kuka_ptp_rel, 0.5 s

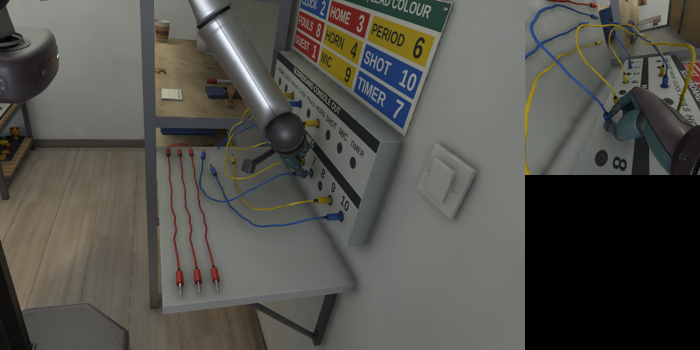R joints 16 77 -6 63 -100 -56 -3, 707 -63 152, 64 6 -77, -7 100 2, 2, tips 17 36 125, 16 60 125, 7 45 63, -10 43 56, -22 42 51. Torso joints 941. Base. Camera 350 -807 607, 28 81 -51, 96 -25 13

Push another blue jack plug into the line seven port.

PTP_REL {A1 1.78, A2 -2.85, A3 2.29, A4 7.07, A5 0.45, A6 1.65, A7 -5.15}
GRIP(8.4)
SET_thumb({thumb_x -0.6, thumb_y -4.7, thumb_z 0.5})
SET_index({index_x -0.7, index_y 3.1, index_z 0.3})
